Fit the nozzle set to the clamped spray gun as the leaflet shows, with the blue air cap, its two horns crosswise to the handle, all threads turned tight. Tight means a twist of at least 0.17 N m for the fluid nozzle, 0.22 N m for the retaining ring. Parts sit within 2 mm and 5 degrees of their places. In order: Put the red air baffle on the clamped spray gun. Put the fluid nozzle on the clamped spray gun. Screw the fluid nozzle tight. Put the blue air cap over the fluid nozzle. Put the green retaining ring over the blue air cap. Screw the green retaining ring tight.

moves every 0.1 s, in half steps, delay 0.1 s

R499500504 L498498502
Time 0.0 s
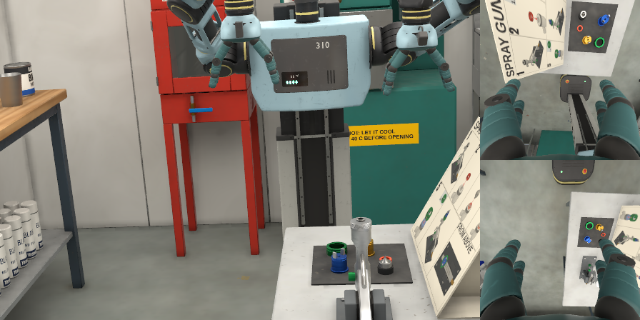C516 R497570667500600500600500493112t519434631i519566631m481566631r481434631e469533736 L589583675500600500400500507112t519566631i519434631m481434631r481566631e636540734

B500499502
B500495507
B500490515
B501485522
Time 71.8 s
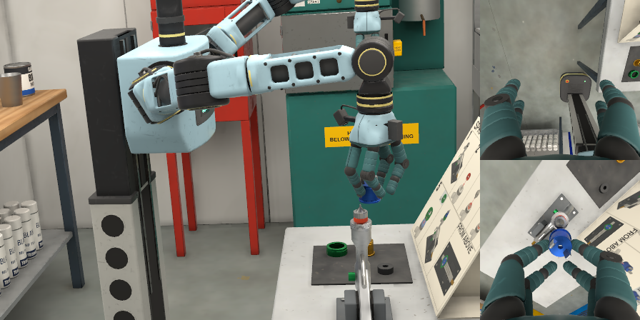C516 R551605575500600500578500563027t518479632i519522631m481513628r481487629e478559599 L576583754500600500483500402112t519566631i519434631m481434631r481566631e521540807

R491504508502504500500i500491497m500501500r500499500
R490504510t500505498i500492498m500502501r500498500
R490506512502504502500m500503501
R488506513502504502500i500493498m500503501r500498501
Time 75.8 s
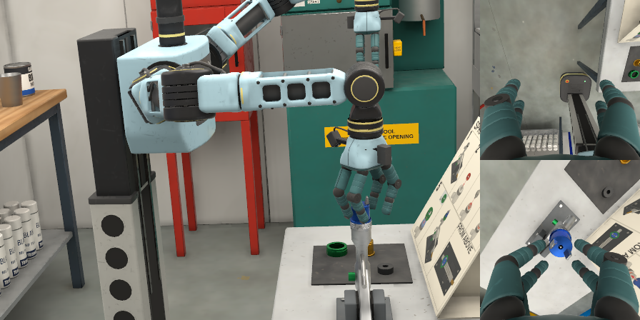C516 R547615579500600502581499559041t518472631i519529631m481527631r481473631e472562596 L576583754500600500483500402112t519566631i519434631m481434631r481566631e521540807

R497438505498498498500t500495500i500504500m500506500r500494500
R495438517498486498500
R493448538498466498500i500504500
R492464573498432500500
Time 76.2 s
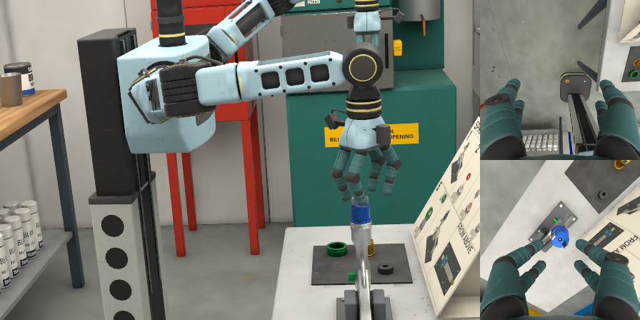C516 R547606581500600500576499564048t518467631i519532631m481532631r481468631e472560596 L576583754500600500483500402112t519566631i519434631m481434631r481566631e521540807

R490478602498400500500e487490498
R488490623498380500500
R486498631500370500500
R484506634502368502500
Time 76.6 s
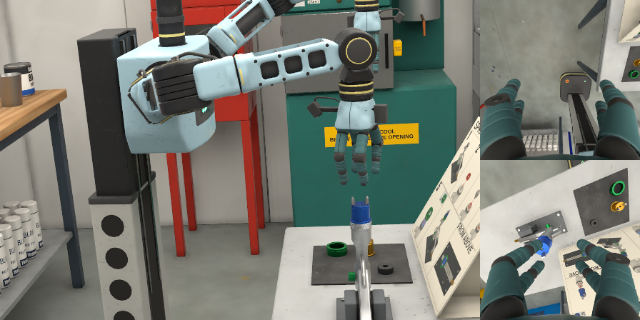C516 R546603601501600499518501598049t518467631i519532631m481533631r481467631e469559595 L576583754500600500483500402112t519566631i519434631m481434631r481566631e522540807

R484514634502366502500
R486526631502366502500
R487540627502366502500e522498508
R486556621502368502500e529500511
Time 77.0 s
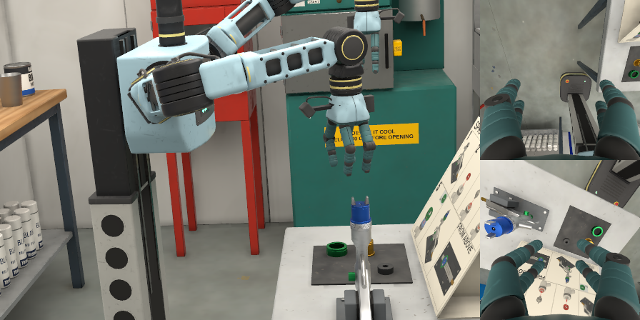C516 R544606620500600499455501589049t518467631i519532631m481533631r481467631e471560596 L576583754500600500483500402112t519566631i519434631m481434631r481566631e522540807

R486570613502368502500e533504512
R486582605502366502500e537512511
R489592596502366500500e542514514
R487598590502366500500
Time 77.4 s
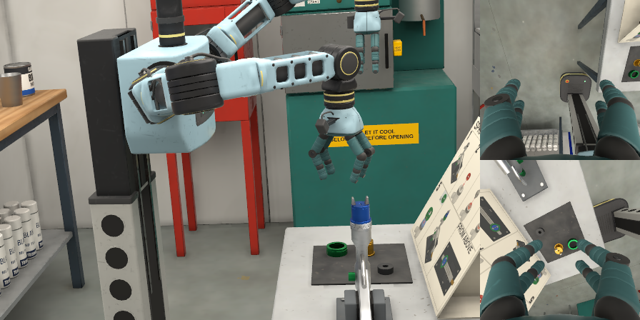C516 R542619637500600499406500535049t518467631i519533631m481533631r481467631e477560598 L576583754500600500483500402112t519566631i519434631m481434631r481566631e522540807

R489602586502366500500
R490606582502368500500
R490612573502374500500
R491620557502396500500
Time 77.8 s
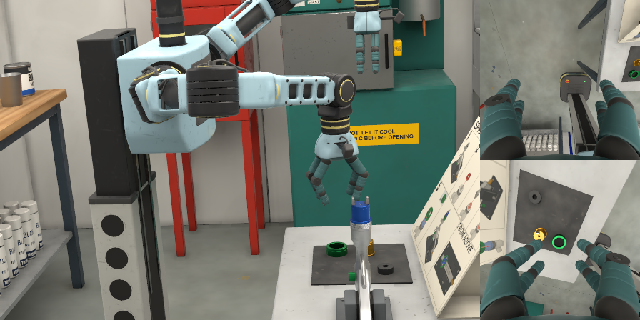C516 R541635650499600499407499463050t518467631i519533631m481533631r481467631e485565601 L576583754500600500483500402112t519566631i519434631m481434631r481566631e521540807

R493622538502424500500
R494608522502454500500e532536518
R496588511502476498500
R497562505502490498500
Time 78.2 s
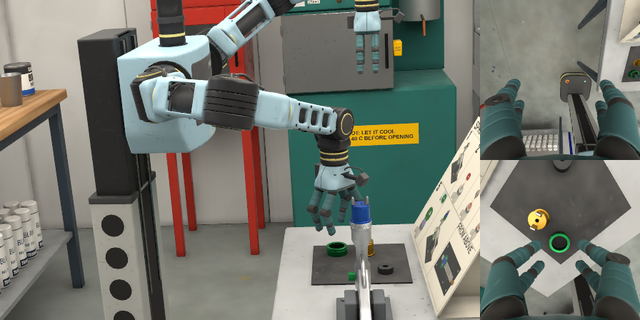C516 R541653655499600500425499434050t518467631i519533631m481533631r481467631e491571604 L576583754500600500483500402112t519566631i519434631m481434631r481566631e521540807

R496540503
R496522501
R498510500
hold
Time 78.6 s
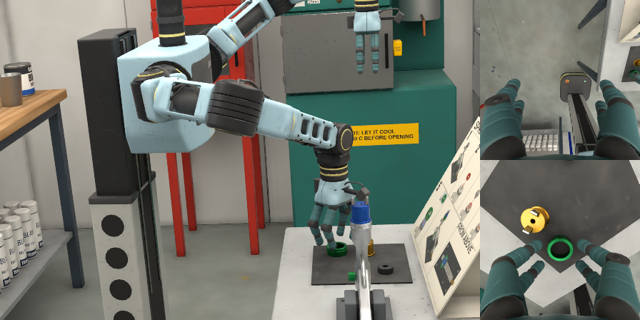C516 R541659655500600500426500433050t518467631i519533631m481533631r481467631e492573605 L576583754500600500483500402112t519566631i519434631m481434631r481566631e521540807

hold
R498500500
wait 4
R498500498
hold
R500500498
hold
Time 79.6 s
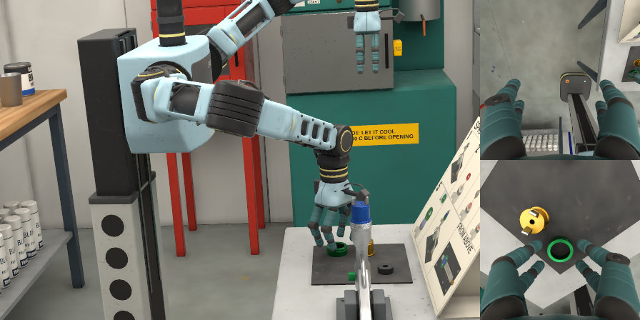C516 R541659655500600500426500433050t518467631i519533631m481533631r481467631e492573605 L576583754500600500483500402112t519566631i519434631m481434631r481566631e521540807

hold
hold
hold
R496502501
R496506501
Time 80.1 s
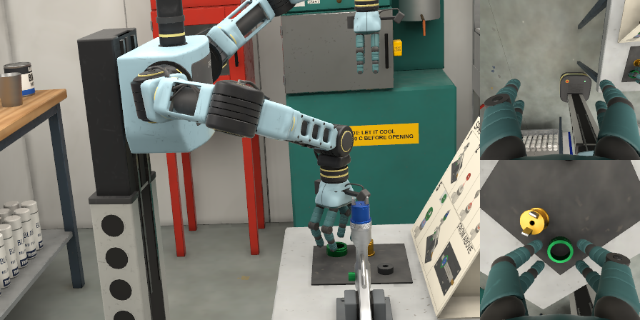C516 R541659655500600500426500433050t518467631i519533631m481533631r481467631e492573605 L576583754500600500483500402112t519566631i519434631m481434631r481566631e521540807

R496512501
R498514500
R498514500
R498514500
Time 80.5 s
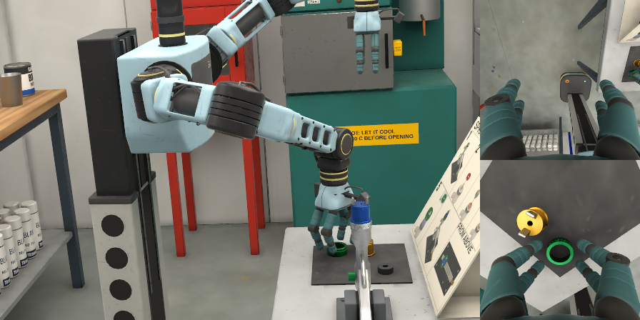C516 R541661655500600500426500433050t518467631i519533631m481533631r481467631e492574605 L576583754500600500483500402112t519566631i519434631m481434631r481566631e521540807

R498514500
R498514500
R498512500
hold
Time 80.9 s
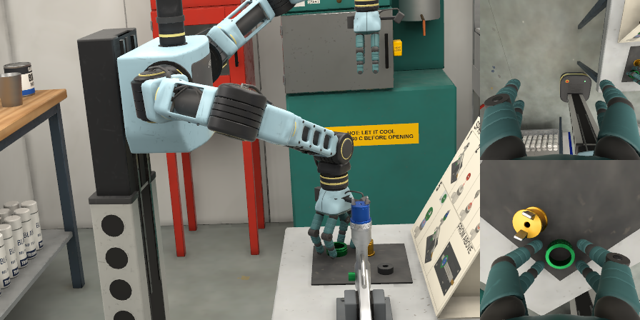C516 R541664655500600500426500433050t518467631i519533631m481533631r481467631e493575605 L576583754500600500483500402112t519566631i519434631m481434631r481566631e521540807

hold
hold
R498500500
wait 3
R496500501t500506500i500494500m500494500r500506500
Rt500512500i500488500m500488500r500512500
Ri500488500m500488500
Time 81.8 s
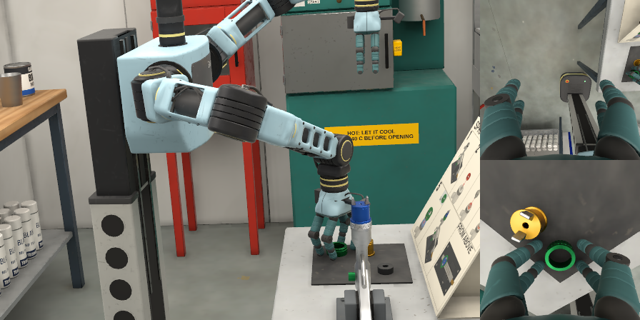C516 R541664655500600500426500433046t518469631i519531631m481531631r481469631e493575605 L576583754500600500483500402112t519566631i519434631m481434631r481566631e521540807

Rt500502500i500497500m500497500r500502500
Rt500506498i500490498m500491498r500509498
Rt500510497i500485496m500486496r500514496
Rt500512497i500483495m500483495r500517495
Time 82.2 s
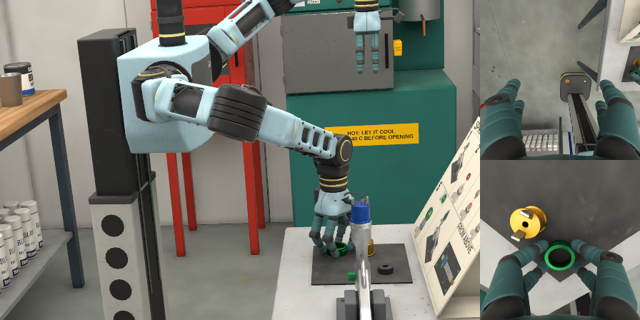C516 R540664655500600500426500433029t518477631i519522631m481522631r481479630e493575605 L576583754500600500483500402112t519566631i519434631m481434631r481566631e521540807

R500496500r500514496
R500492500i500485495
R498484500t500509497
R498472500
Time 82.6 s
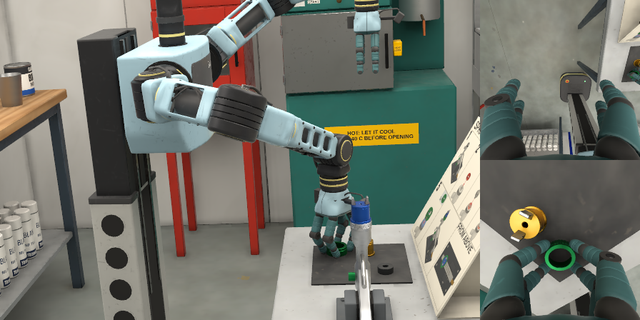C516 R541664655500600500426500433027t518478631i519521631m481521631r481480630e493575605 L576583754500600500483500402112t519566631i519434631m481434631r481566631e521540807

R498448500
R498422500500498500500
R500390498500490500500e479454488
R498366490500478500500
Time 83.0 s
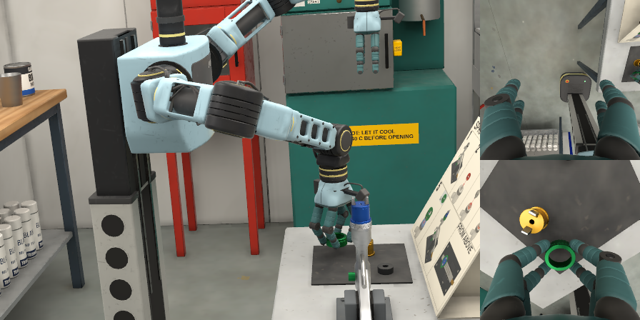C516 R541655655500600500426500433027t519478630i519521631m481521631r481480630e490571603 L576583754500600500483500402112t519566631i519434631m481434631r481566631e521540807

R500354471500456500500
R500358447500434502500
R500374416500418502500
R501390392498412502500
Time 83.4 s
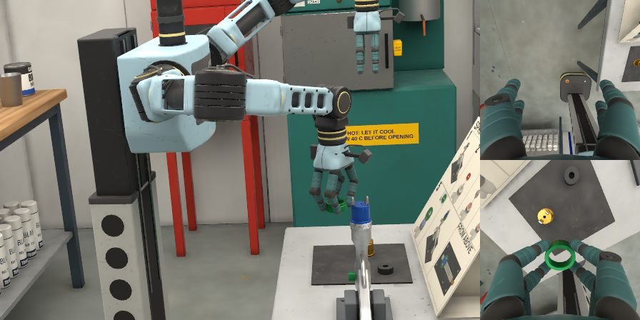C516 R541632650501600500445501416027t519478630i519521631m481521631r481480630e482564599 L576583754500600500483500402112t519566631i519434631m481434631r481566631e521540807

R501406373498410500500
R501418363498410500500
R500424359498410500500
R502426357498408502500e459496488
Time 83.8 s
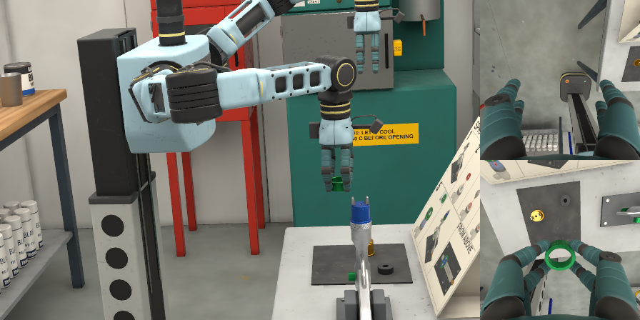C516 R541617630501600501492501400027t519478630i519521631m481521631r481480630e471564595 L576583754500600500483500402112t519566631i519434631m481434631r481566631e522540807

R502426357498408502500e472494493
R502426357498408500500e483490497
R502428357498410500500e494488501
R500434359498410500500
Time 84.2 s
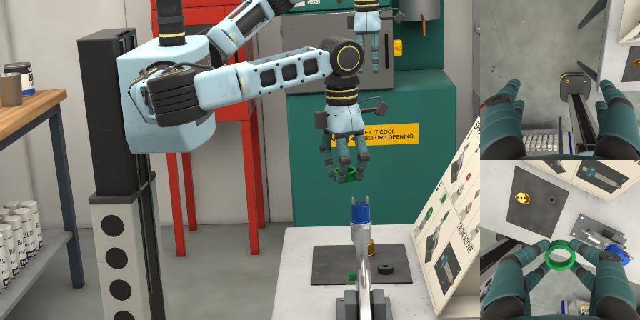C516 R542604604500600501547501412027t519478630i519521631m481521631r481480630e467563594 L576583754500600500483500402112t519566631i519434631m481434631r481566631e521540807

R502454365498410500500
R500480378498412500500
R499510404498426498500
R499530435496446499500
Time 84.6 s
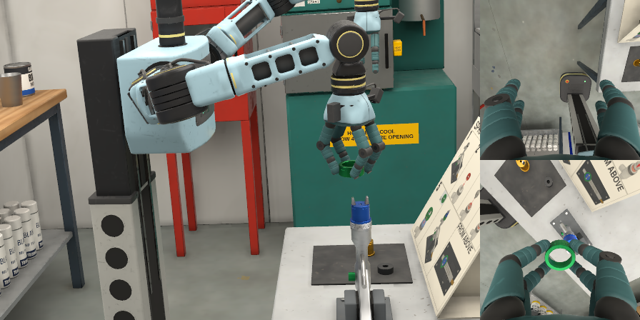C516 R542599585500600502579501439027t519478630i519521631m481521631r481480630e468562595 L576583754500600500483500402112t519566631i519434631m481434631r481566631e521540807

R498534462496468499500
R498530482496482501500
R498518492
hold
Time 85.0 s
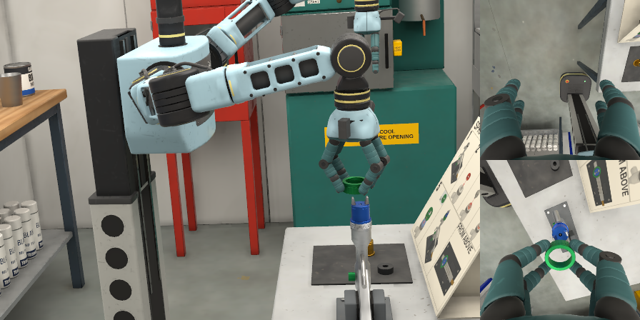C516 R542604578500600500590500456027t519478630i519521631m481521631r481480630e469564594 L576583754500600500483500402112t519566631i519434631m481434631r481566631e521540807

hold
hold
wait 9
R500500508
R503502514500500498500t499508498i501485494m501485494r501513495
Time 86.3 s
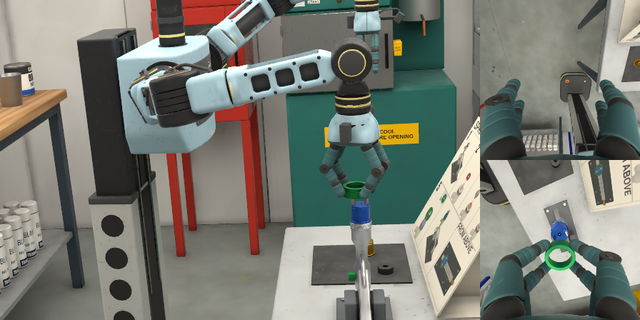C516 R542605578500600500590500456027t519478630i519521631m481521631r481480630e468564594 L576583754500600500483500402112t519566631i519434631m481434631r481566631e521540807

R507506523i501485494m501485494r501513495
R510512529i501485495m501485495r501513496
R510522529500500498500i501486495m501486495r501513495
R507530523i501486495m501486495r501514495
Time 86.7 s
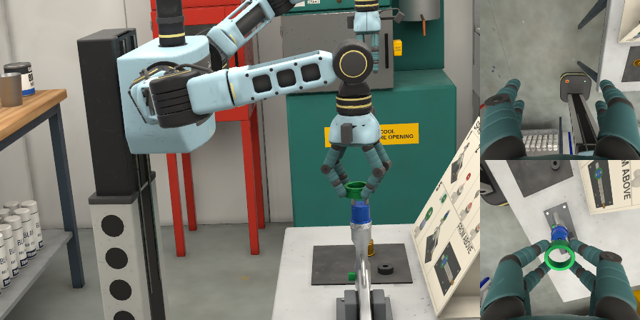C516 R544607581500600500590500456027t518478631i519521630m481520630r481479630e469564594 L575583754500600500483500402112t519566631i519434631m481434631r481566631e521540807

R503534514500500498500i501486495m501486495r501514495
R499532506
R496524503i501486495m501486495r501514495
R496516503i501486495m501486495r501514495
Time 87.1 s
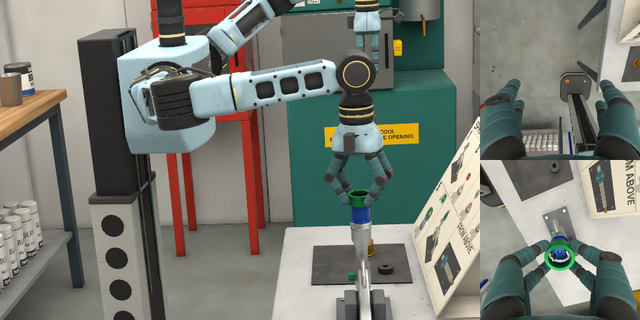C516 R545612583501600499590499456027t518478631i519521630m481520630r481479630e468566594 L576583754500600500483500402112t519566631i519434631m481434631r481566631e521540807

R498508502i501486495m501486495r501514495
Ri501486495m501486495r501514495
R498500502i501486495m501486495r501514495
Ri501486495m501486495r501514495
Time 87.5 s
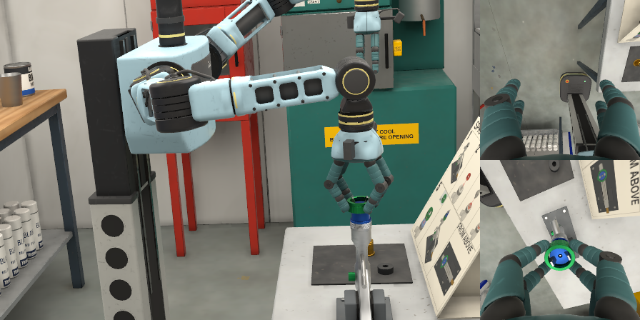C516 R545614583501600499590499456027t518478631i519521630m481520630r481479630e468566594 L576583754500600500483500402112t519566631i519434631m481434631r481566631e521540807

Ri501486495m501486495r501514495
Ri501486495m501486495r501514495
Ri501486495m501486495r501514495
Ri501486495m501486495r501514495
Ri501486495m501486495r501514495
Ri501486495m501486495r501514495
Ri501486495m501487495r501514495
R498500500i501486495m501487495r501514495
R500504500i501486495m501486495r501514495
R500508500i501486495m501486495r501514495
R498510502i501486495m501486495r501514495
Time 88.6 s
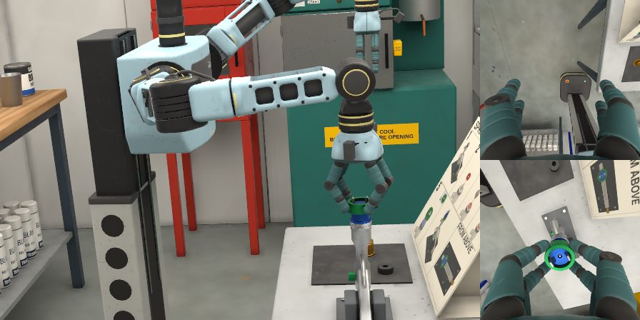C516 R545615583501600499590499456027t518478631i519521630m481520630r481479630e468566594 L576583754500600500483500402112t519566631i519434631m481434631r481566631e521540807

R498510502i501486495m501486495r501514495
R496510503i501486495m501486495r501514495
R498510502i501486495m501486495r501514495
R498510502i501486495m501486495r501514495
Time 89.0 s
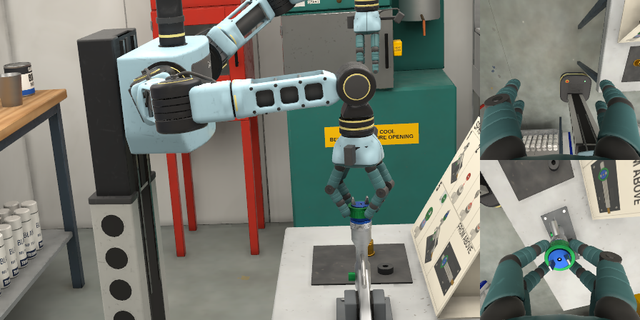C516 R545617583501600499590499456027t518478631i519521630m481520630r481479630e468567594 L576583754500600500483500402112t519566631i519434631m481434631r481566631e521540807

R498510502i501486495m501486495r501514495
R498510502i501486495m501486495r501514495
R496510503i501486495m501486495r501514495
R496510503i501486495m501486495r501514495
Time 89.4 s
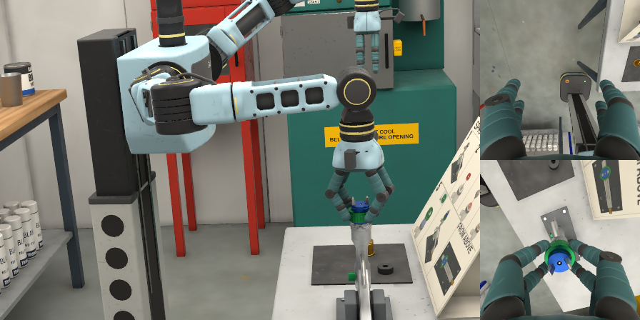C516 R545619583501600499590499456027t518478631i519521630m481520630r481479630e468567594 L576583754500600500483500402112t519566631i519434631m481434631r481566631e521540807

R496510501i501486495m501486495r501514495
R498508500i501486495m501486495r501514495
Ri501486495m501486495r501514495
Ri501486495m501486495r501514495
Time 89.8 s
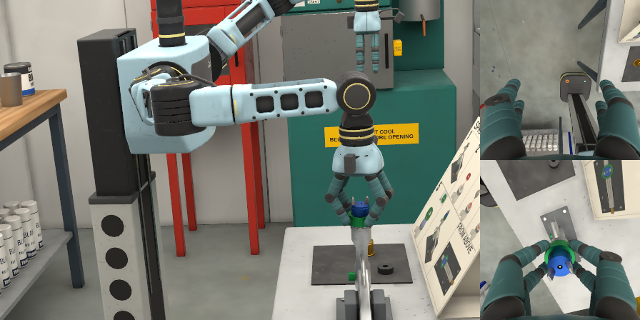C516 R545620583501600499590499456027t518478631i519521630m481520630r481479630e468568593 L575583754500600500483500402112t519566631i519434631m481434631r481566631e521540807

R498500502i501486495m501486495r501514495
Ri501486495m501486495r501514495
Ri501486495m501486495r501514495
R498500502500508500500i501486495m501486495r501514495
R498500502500548500500i501486495m501486495r501514495e502494502
R498500502500596500500i501486495m501486495r501514495
R498500502498632500500i501486495m501486495r501514495
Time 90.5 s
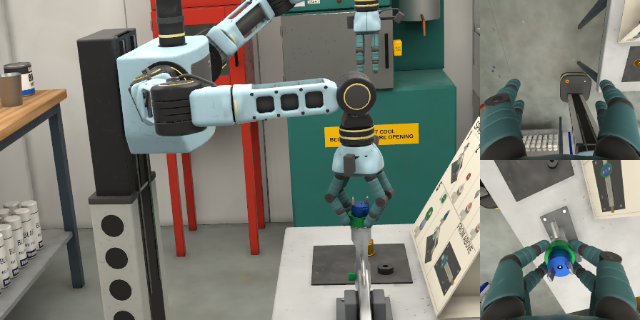C516 R545620583501600500584499445027t518478631i519521630m481521630r481480630e468567594 L575583754500600500483500402112t519566631i519434631m481434631r481566631e522540807

R498500502498650500500i501486495m501486495r501514495
R500500502498654498500i501486495m501486495r501514495e507494503
R500500502500656498500i501486495m501486495r501514495
R500498502500656498500i501486495m501486495r501514495
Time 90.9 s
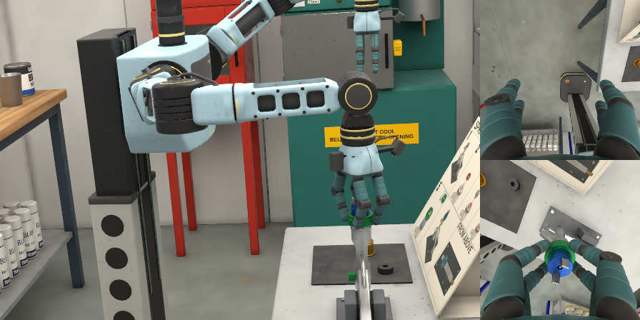C516 R545620583500600499518499402027t518478631i519521630m481521630r481480630e469567594 L575583754500600500483500402112t519566631i519434631m481434631r481566631e522540807

R500498500500656500500i501486495m501486495r501514495
R500498500500656500500i501486495m501486495r501514495
R500498500498656500500i501486495m501486495r501514495
R500498500498656500500i501486495m501486495r501514495e507494503
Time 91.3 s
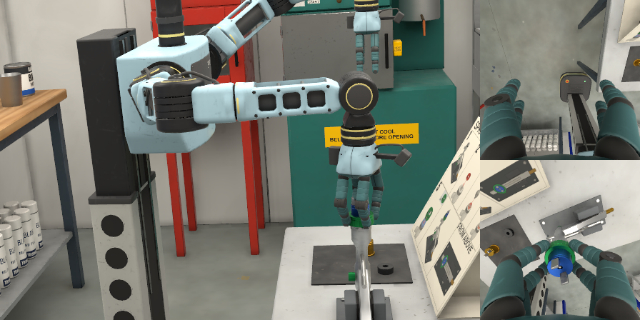C516 R545620583499600500436499423027t518478631i519521630m481521630r481480630e469567594 L575583754500600500483500402112t519566631i519434631m481434631r481566631e522540807

R500498500498656500500i501486495m501486495r501514495
R500498500500656500500i501486495m501486495r501514495
R500498500500656500500i501486495m501486495r501514495
R500498500500656500500i501486495m501486495r501513495
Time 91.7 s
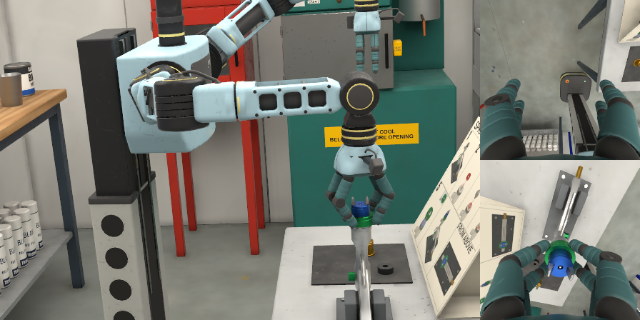C516 R545620583499600500400499500027t518478631i519521630m481521630r481480630e469566594 L575583754500600500483500402112t519566631i519434631m481434631r481566631e522540807

R498498500500656500500i501486495m501486495r501513495e504494501
R498498500500656500500i501486495m501485495r501513495
R498498500500656500500i501485496m501485496r501513496
R498498500500656500500i501485496m501486496r501513496
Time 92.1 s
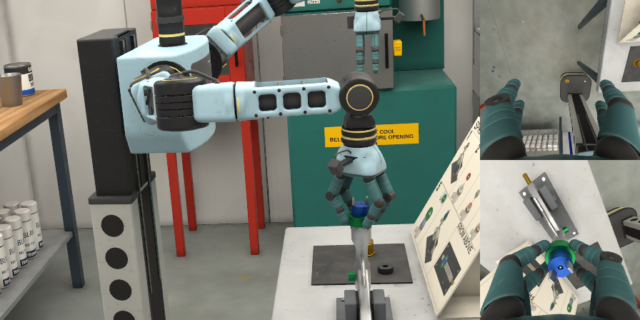C516 R545620583499600501435499576027t518478630i519521630m481521630r481480630e469566594 L576583754500600500483500402112t519566631i519434631m481434631r481566631e522540807

R498498500500656500500i501485495m501486495r501513495
R498498500500656500500i501485495m501485495r501513496
R498498500500656500500i501485495m501485495r501513496e498496500
R498498500500656500500i501485495m501486495r501513495
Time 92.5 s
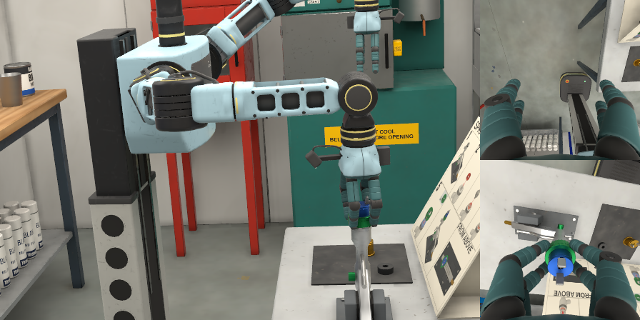C516 R545620583500600501517499599027t518478631i519521631m481521630r481480630e468566594 L575583754500600500483500402112t519566631i519434631m481434631r481566631e522540807

R498498500502656500500
R498498502500656500500
R498498502500648500500e500494502
R498498502500608500500
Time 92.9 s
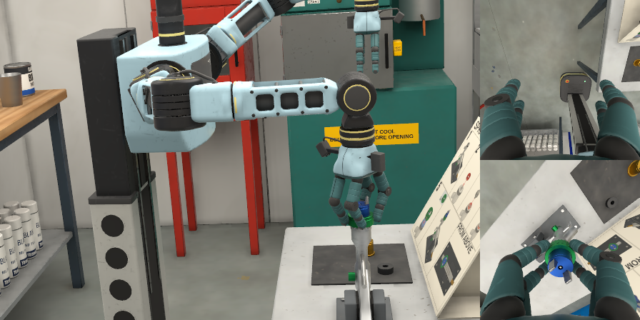C516 R545620583501600501586499550027t518478631i519521631m481521630r481480630e468566594 L575583754500600500483500402112t519566631i519434631m481434631r481566631e522540807

R498498502500562498500
hold
hold
hold
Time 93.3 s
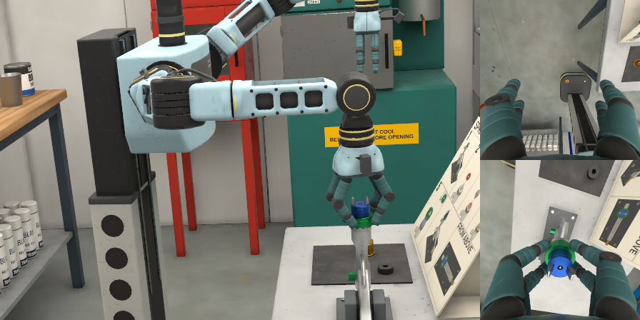C516 R545620583502600500599499516027t518478631i519521631m481521630r481480630e468565594 L575583754500600500483500402112t519566631i519434631m481434631r481566631e522540807

hold
Rt500504499i501493498m501493498r501507498
Rt500501500i500501500m500501500r500501500
R498498502500500500500t500498500i500502500m500502500r500498500
Rt500496500i500504500m500504500r500496500
Rt500494500i500506500m500506500r500494500
Rt500494500i500507500m500507500r500493500
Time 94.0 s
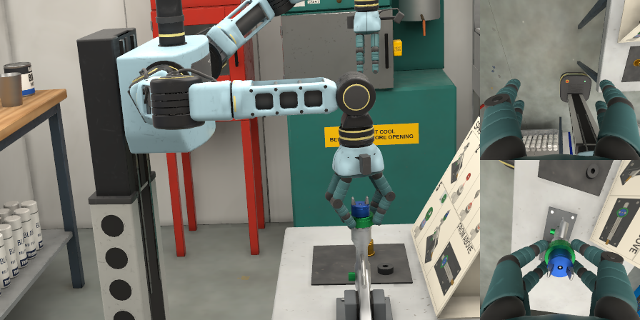C516 R545620583502600500599499516035t518474631i519525631m481525631r481476630e468565594 L576583754500600500483500402112t519566631i519434631m481434631r481566631e522540807

Rt500497500i500504500m500505500r500495501
Rm500502500
R498498500500474500500
R498498500500426500500
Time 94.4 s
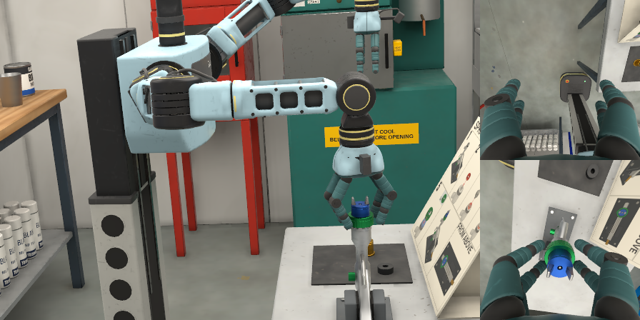C516 R545620583502600500598498518042t518471631i519529631m481529631r481471631e468565594 L575583754500600500483500402112t519566631i519434631m481434631r481566631e521540807

R498496502500380502500
R498496502498354502500
R498498502498344502500
R498498502498342500500e507496503
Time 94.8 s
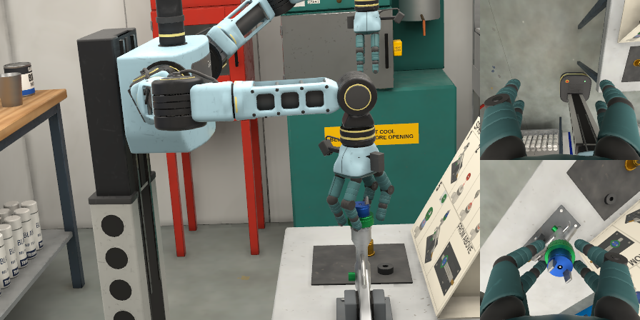C516 R545620583500600501562499578042t518471631i519529631m481529631r481471631e468566594 L576583754500600500483500402112t519566631i519434631m481434631r481566631e521540807

R498500502498340500500
R498498502500340500500
R498498500500340500500
R498498500500340500500
